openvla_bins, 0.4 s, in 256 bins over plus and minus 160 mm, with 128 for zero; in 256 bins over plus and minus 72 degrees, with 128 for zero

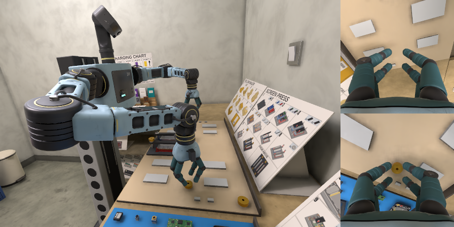R 59 212 523, 9 95 29, 95 -17 28, 21, tips 19 -19 131, 19 19 131, -19 20 131, -19 -19 131. L 144 -23 989, 8 95 30, -90 -6 43, 21, tips 19 19 131, 19 -19 131, -19 -19 131, -19 19 131. Base. Camera 410, -9 -95 -29

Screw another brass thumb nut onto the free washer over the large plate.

129 142 132 128 128 128 49 128 128 128 128 128 128 128 128 128 128 128 128 128 128 128 128 128 128 48 128 128 128 128 128 128 128 128 128 128 128 128 128 128 128
